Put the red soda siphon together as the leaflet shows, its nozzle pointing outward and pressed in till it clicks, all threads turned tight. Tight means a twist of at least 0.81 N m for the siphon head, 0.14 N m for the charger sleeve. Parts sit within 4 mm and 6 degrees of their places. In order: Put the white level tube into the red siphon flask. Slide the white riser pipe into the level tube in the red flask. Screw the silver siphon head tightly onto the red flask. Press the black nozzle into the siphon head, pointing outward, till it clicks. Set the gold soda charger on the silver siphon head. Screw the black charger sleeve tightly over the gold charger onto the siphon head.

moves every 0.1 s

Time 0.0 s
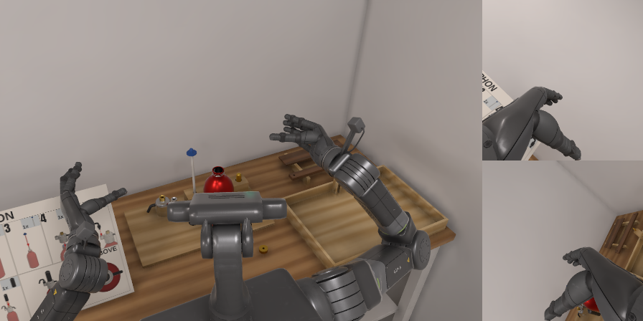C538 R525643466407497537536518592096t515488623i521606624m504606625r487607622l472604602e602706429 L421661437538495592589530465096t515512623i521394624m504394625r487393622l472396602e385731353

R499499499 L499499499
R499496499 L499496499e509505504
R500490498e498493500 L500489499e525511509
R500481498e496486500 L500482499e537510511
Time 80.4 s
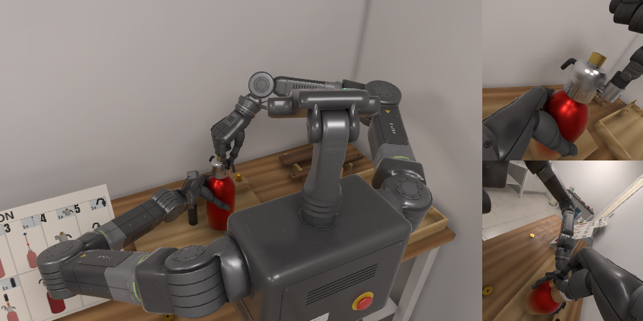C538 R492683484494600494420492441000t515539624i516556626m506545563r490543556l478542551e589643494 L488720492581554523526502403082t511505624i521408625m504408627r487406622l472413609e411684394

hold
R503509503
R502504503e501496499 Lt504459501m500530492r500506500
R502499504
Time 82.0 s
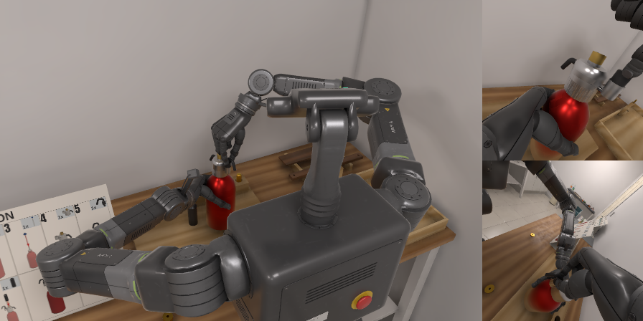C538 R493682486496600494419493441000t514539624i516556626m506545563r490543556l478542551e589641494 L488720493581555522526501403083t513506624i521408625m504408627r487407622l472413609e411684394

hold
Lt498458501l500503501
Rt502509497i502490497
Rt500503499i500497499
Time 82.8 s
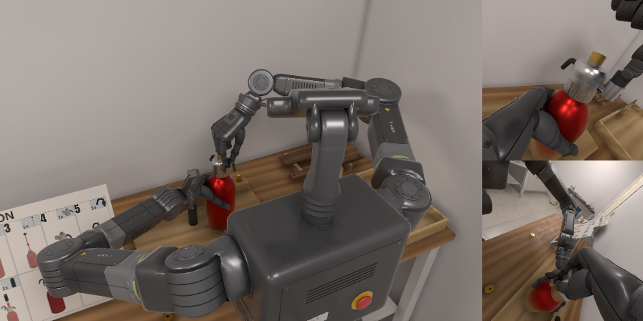C538 R493682485496600494419493441000t514537624i516558627m506545563r490543556l478542551e588641494 L488720493581555522526501403083t512506624i521409625m504408627r487407622l472413609e411683394

Rt500494500i499506499m500500502r500499502l500499501
Rt501489500i499512498m500498504r500498504l500499503
Rt501486500i499517498m500499507r500496505l501498506
Rt500490500i499510500m500500504r500498506
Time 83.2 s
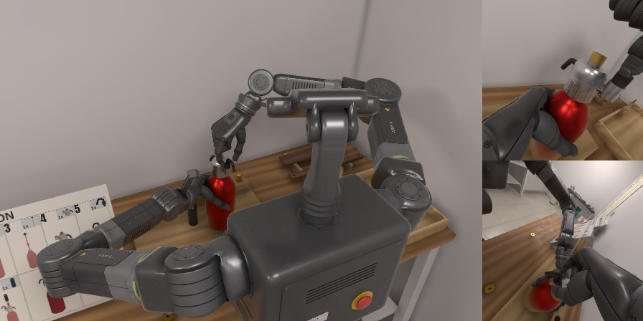C538 R493682486496600494419493441019t515524624i515573625m506543569r490540560l478540555e588641494 L488720492581555522526501403083t511506624i521409625m504408627r487407622l472413609e411684394

Ri500503501m500500506r500500504l500500502
Rt500498500r500501503l500500502
R501496499m500500502r500500502
R501484500m500500502r500500502
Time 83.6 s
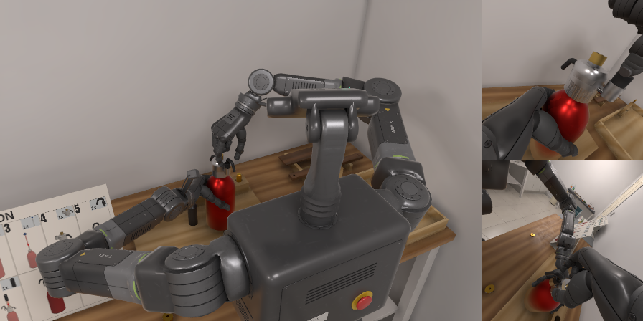C538 R493681486496600494419493441022t515521624i515573626m506543573r490540565l478539558e588641494 L488720492581555522526501403083t511506624i521409625m504408627r487407622l472413609e411684394

R502471503500502500500r500500502l500500502
R506465509499507502500
R511467518499515503500l501500501e519486494
R518472530498524505500e530488492
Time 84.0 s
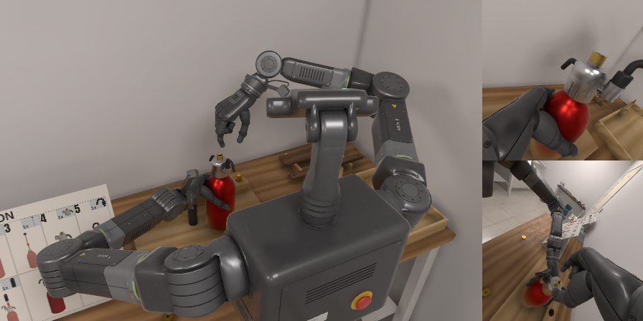C538 R495668491492600494412490454022t515521624i515573626m506543574r490541566l479539559e592636492 L488720492581555522526501403083t511506624i521409625m504408627r487407622l472413609e411684394

R522477539497531507500e537492490 Lt501458501i499530498l500504501
R524486544496535508500e539498489
R524494543495535508500e537501488
R521507538493535508500e534504488
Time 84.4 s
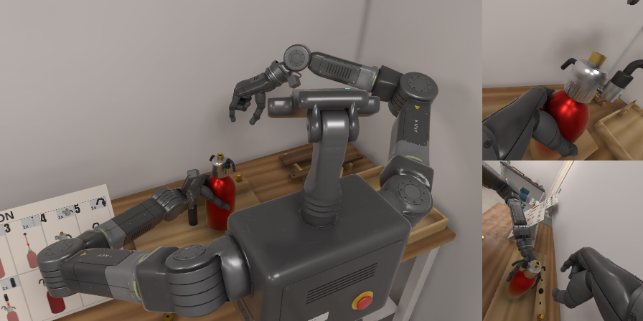C538 R503663509479597494402479501022t515521624i515573626m506543574r490541566l479539559e607635489 L488720493581555522526501403082t511506624i521409625m504408627r487407622l472414609e411684394

R518519533492535508500e529505489
R515532527491535508500e524504490
R512538520490534508500
R509540514490532508500
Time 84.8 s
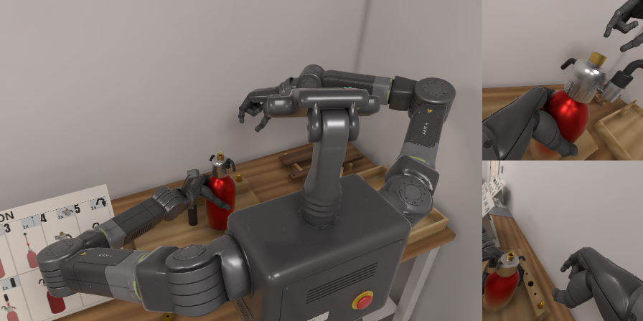C538 R508677520465594494418473550022t515521624i515573626m506543574r490541566l479539559e618636485 L488720493581555522526501403082t511506624i521409625m504408627r487407622l472414609e411683394

R507539510489528507500
R506541509488527507500e504518502
R506545510487529507500e504537505
R506548511486530508500
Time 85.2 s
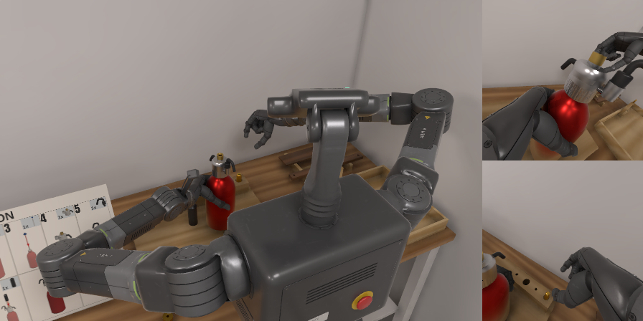C538 R510695525455589493446479582022t515521624i515573626m506543574r490541566l479539559e620643485 L488720493581555522526501403082t511506624i521409625m504408627r487407622l472414609e411683394

R506551512485531508500
R503552511484530508500
R499550509485526507500 Lt502458501r500507501l501503500
R495543507488519506500
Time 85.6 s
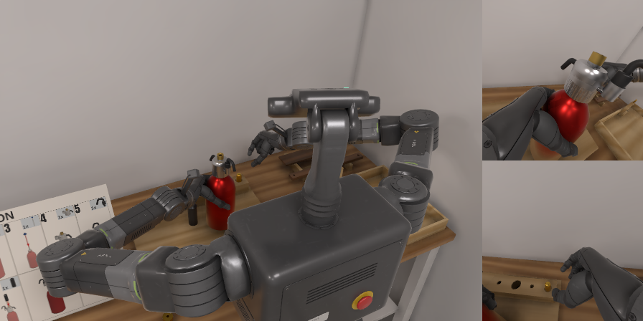C538 R510715529444583494482495598022t515521624i515573626m506543574r490541566l479539559e617659487 L488720493581555522526501403082t512506624i521409625m504408627r487407622l472414609e411683394

R491533503493512504500e483521506
R492522501497506502500e486511505 Lr501505500l501504501
R496510499499502500500e492504503
R499502499
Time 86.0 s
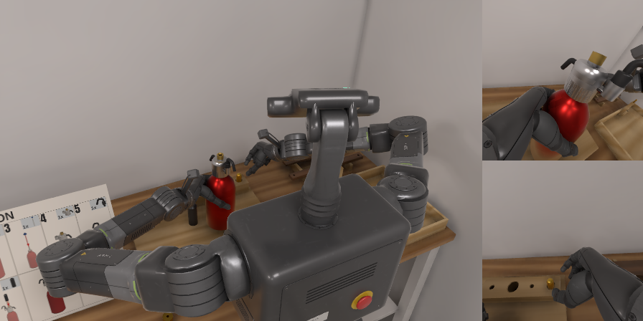C538 R507724530442581494490500600022t515521624i515573626m506543574r490541566l479539559e612665489 L488720493581555522526501403082t512506624i521409625m504409627r487407622l472414609e411684394

hold
hold
hold
hold
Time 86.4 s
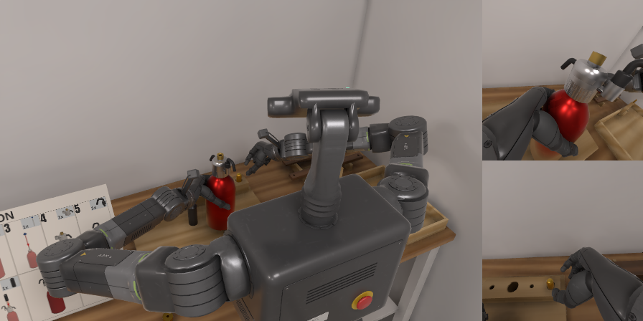C538 R507723530442581494490500600022t515521624i515573626m506543574r490541566l479539559e612665489 L488720493581555522526501403082t512506624i521409625m504409627r487407622l472414609e411684394

R499498499
hold
hold
hold
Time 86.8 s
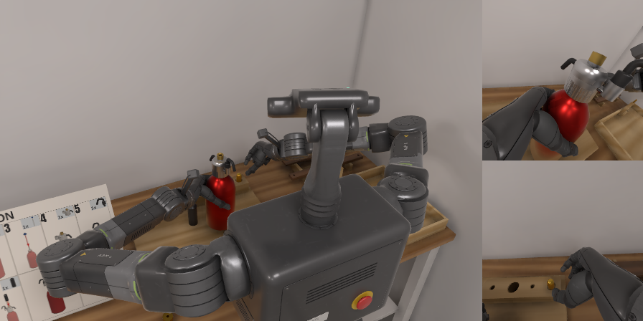C538 R507723530442581494490500600022t515521624i515573626m506543574r490541566l479539559e612665489 L488720493581555522526501403082t512506624i521409625m504409627r487407622l472414609e411684394

R496505499t500501500i500497500
R492511499t501506499i501493499m500501499r500500499l500500499
R489515499t500502500i500498500m500501500r499500500l500499500
R489515499t500501500l500500501 Lt500459501r501506500l501503501
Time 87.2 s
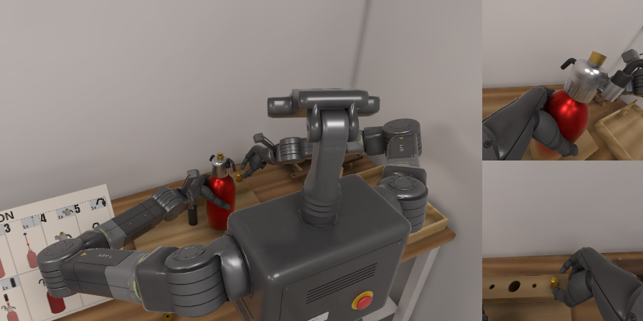C538 R504728530442581494490500600018t515524624i516569625m506544574r490540566l479539559e609667490 L488720493581555522526501403082t512506624i521409625m504409627r487407622l472414609e411684394

R490515499m500500501l500500501
R491513498
R495507499
Ll501502500
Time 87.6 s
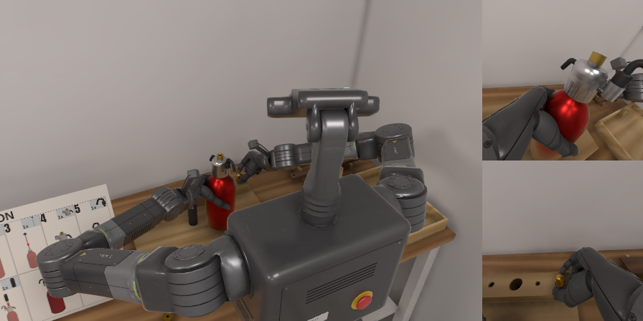C538 R501733529442581494490500600018t515523624i515571626m506544574r490540566l479539560e605671490 L488720493581555522526501403082t512506624i521409625m504409627r487407622l472414610e411684394

hold
hold
Rt500505500i500494500
R500499499
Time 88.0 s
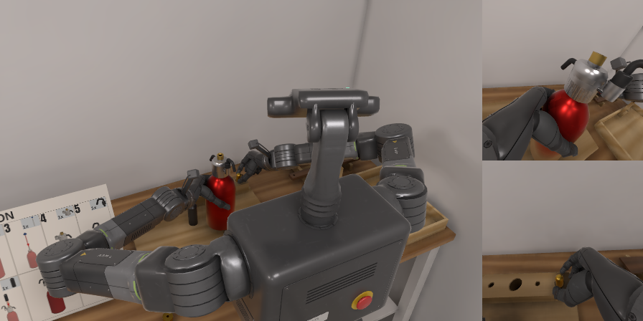C538 R501733530442581494490500600017t515524624i515569626m506544574r490540566l479539560e605671490 L488720493581555522526501403082t512506624i521409625m504409627r487407622l472414609e411684394

Ri500493499
Rt500504500i500493499
hold
Rt499504500i500496500
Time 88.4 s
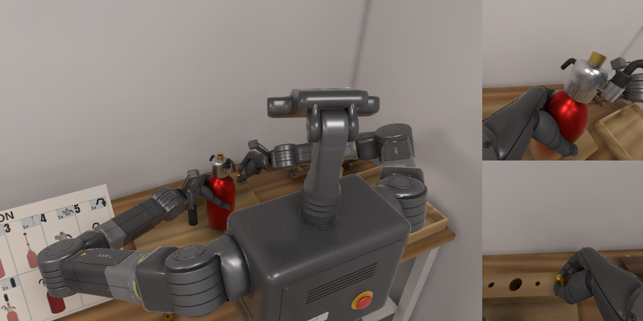C538 R501733529442581494490500600007t515530624i515561625m506544574r490540566l479539560e605671490 L488720493581555522526501403082t512506624i521409625m504409627r487407622l472414609e411684394

Rt500501500i500499500
Rt501506498i501494498m500500498r500500498l500500499
Rt501511496i502489496m500500497r500500497l501500497
Rt501513496i502488496m500500497
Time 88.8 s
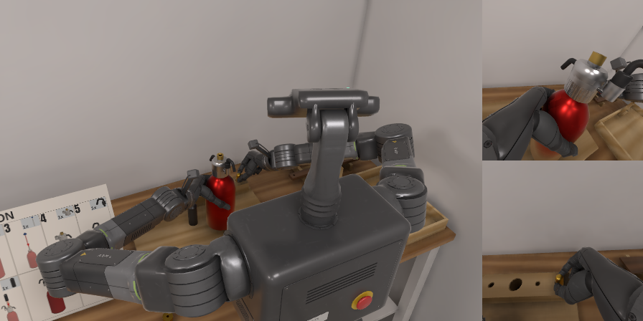C538 R501733529442581494490500600005t515531624i516559625m507544572r490540564l479539558e605671490 L488720493581555522526501403082t512506624i521409625m504409627r487407622l472414609e411684394

R500492499t501513496i502488496m500500497r500500497l501501497
R500480499m500500497r500500497
R500467499m500500497l500500498e504481502
R500458496m500500497r500500497l500500498e505476502
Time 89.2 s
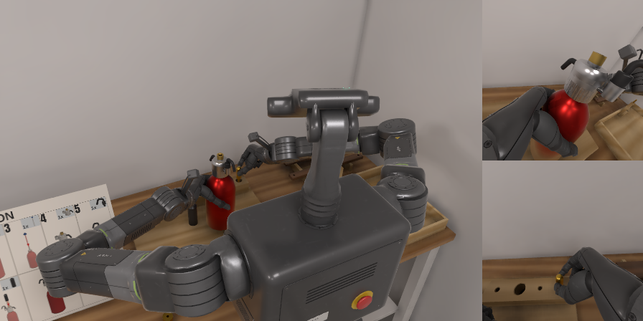C538 R501724529442581494491500600005t515532624i516559625m507544569r490540561l479540555e606668491 L488720493581555522526501403082t512506624i521409625m504409627r487407622l472414609e411684394

R497452491e504474502 Lr500506500l500503501
R494451483499500500500m500500497r500501497l500501498e504477501
R491450477499500501500e501478501
R490451472499500501500m500500497r500501498l500501498e497476502
